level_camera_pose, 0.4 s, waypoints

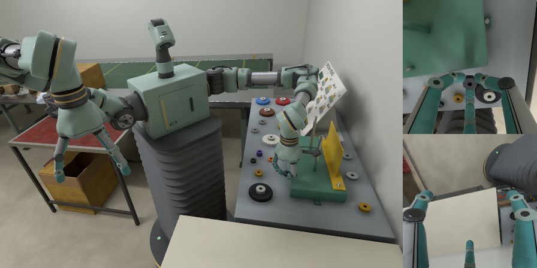R -270 333 436, 0 100 0, 84 0 55, 142, tips 0 -82 147, 71 41 147, -71 41 147. L 262 649 690, 7 100 5, 10 4 -99, 21, tips 0 18 146, 16 -8 146, -17 -10 146. Base. Camera 736, -5 54 84, 100 10 0
R432583359500600500584500555142t500500500i500500500m500500500 L565662422507600505510504401021t500500500i500500500m500500500 B500500500

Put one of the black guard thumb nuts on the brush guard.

L590652403507600507533504406007t500489495i485507492m515509492
